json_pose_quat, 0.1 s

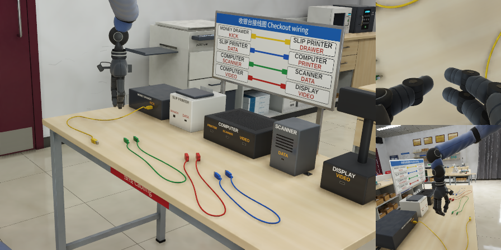R 559 -446 911, -3 -3 -100, 53 84 -4, 13, tips 0 -18 177, 15 17 178, -15 17 178. Base. Camera -625 -1896 1426, 70 64 -31, 68 -73 4
{"arm": {"position": [0.559, -0.446, 0.911], "rotation": [0.007, -0.279, -0.960, 0.020], "gripper": 0.013, "thumb": [0.000, -0.018, 0.177], "index": [0.015, 0.017, 0.178], "middle": [-0.015, 0.017, 0.178]}, "base": [0.000, 0.000, 0.000]}

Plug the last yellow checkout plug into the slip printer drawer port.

{"arm": {"position": [0.531, -0.462, 0.910], "rotation": [0.013, -0.357, -0.934, 0.027], "thumb": [0.000, -0.019, 0.176], "index": [0.015, 0.018, 0.178], "middle": [-0.015, 0.018, 0.178]}}
